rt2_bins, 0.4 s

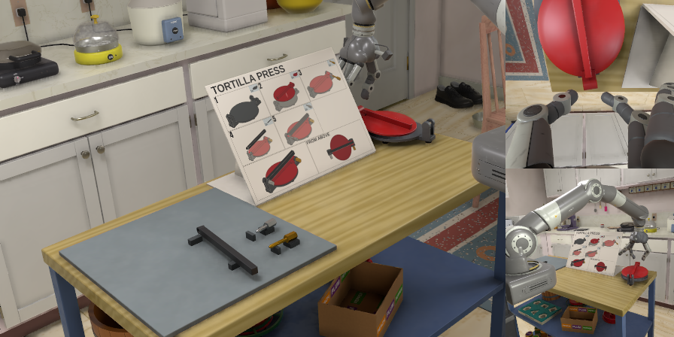R 792 -101 105, 9 7 -99, -11 99 6, 42, tips 0 -34 176, 30 121 160, 0 31 178, -30 121 160. Camera -687 1150 734, 79 -47 -40, -54 -84 -8

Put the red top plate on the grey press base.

0 131 118 133 128 131 40 186 128 128 128 128 128 128 128 128 128 128 128 128
